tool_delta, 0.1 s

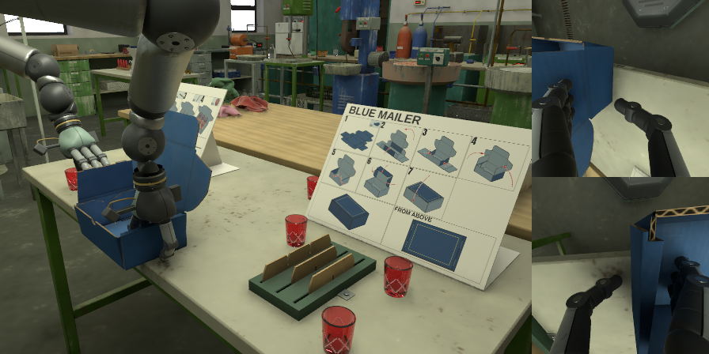R -209 424 740, 5 100 2, -69 2 73, 69, tips 0 -6 142, 23 82 143, 0 80 144, -23 80 144. L -422 358 959, 40 85 -34, -58 52 63, 59, tips 0 1 140, 23 -75 146, 0 -76 146, -23 -77 145. Base. Camera 1220, 0 33 94, 100 1 0

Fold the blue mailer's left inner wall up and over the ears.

R501501508506499501498t500500501i500489505m500496501r500498500 L499473521508501500501t500500500i500498500m500499500r500498498 B500500500
